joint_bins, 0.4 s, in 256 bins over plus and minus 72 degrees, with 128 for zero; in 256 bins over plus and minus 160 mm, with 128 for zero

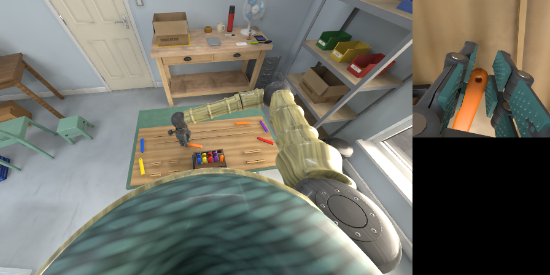R joints 76 30 76 108 -109 -74 -161, 620 -6 64, 0 0 -100, 89 -46 0, 21. Torso joints 838. Base. Head -15 57. Camera 119 -18 854, 53 -14 -83, -26 -97 0

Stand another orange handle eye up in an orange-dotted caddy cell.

131 132 135 131 143 120 147 1 128 128 128 128 128 128
